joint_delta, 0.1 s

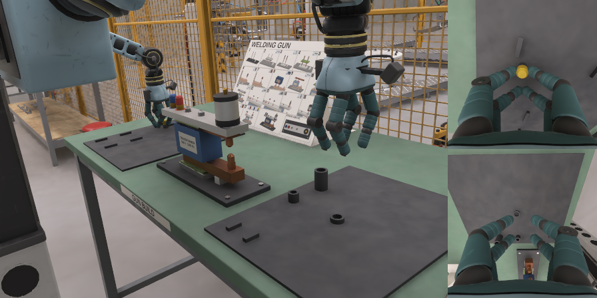R joints 59 93 -69 123 -94 80 31, 360 -384 166, 0 0 -100, -100 0 0, 26, tips 19 -21 131, 19 21 131, -19 21 131, -19 -21 131. L joints 68 72 -97 84 -94 61 -62, 441 453 23, 1 0 -100, 26 -97 0, 13, tips 19 14 130, 19 -15 131, -19 -6 128, -19 6 128. Torso joints 805. Base. Camera -129 -778 381, 52 79 -33, 81 -58 -9

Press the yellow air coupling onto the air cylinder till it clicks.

R500500500500500500500501t500500500i500501500m500500500r500500500 L510511505516498515505487t500491497i500514494m500505498r500495497 B500500500
